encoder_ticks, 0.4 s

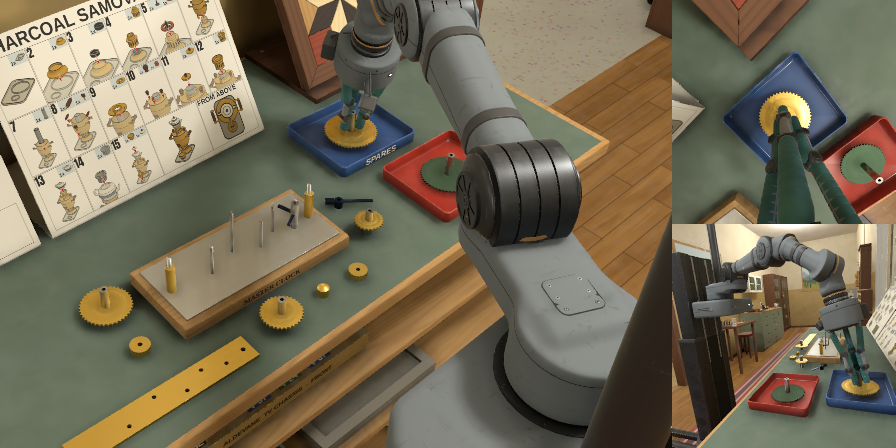R joints 25 5 77 44 -12 49 -44, 715 -369 42, 26 -14 -95, -2 -99 14, 15. Torso joints 781. Base. Camera -181 618 1017, 50 -54 -67, -70 -71 5
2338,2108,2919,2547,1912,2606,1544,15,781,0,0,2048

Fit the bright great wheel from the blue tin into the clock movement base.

2300,2132,2760,2729,1913,2580,1570,8,781,0,0,2048
